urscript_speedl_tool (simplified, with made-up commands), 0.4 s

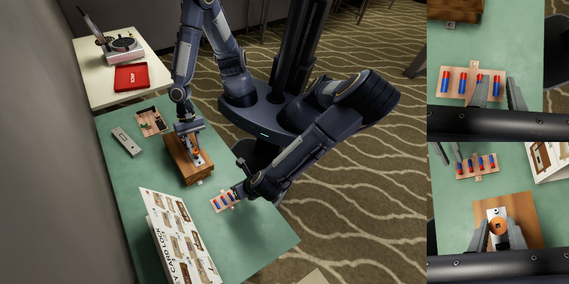R -79 652 521, 20 85 -48, -92 0 -38, 27. L 88 727 394, -25 86 44, 87 0 49, 25. Base. Camera 783, -1 76 65, 100 1 0

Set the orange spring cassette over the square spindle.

right: speedl(in_tool([-0.008, 0.001, 0.009, 0.00, 0.00, 0.00]), a=5)
right: rq_move(252)
left: speedl(in_tool([0.000, 0.000, 0.000, 0.00, 0.00, 0.00]), a=5)
left: rq_move(196)
set_base([0.000, 0.000, 0.000])
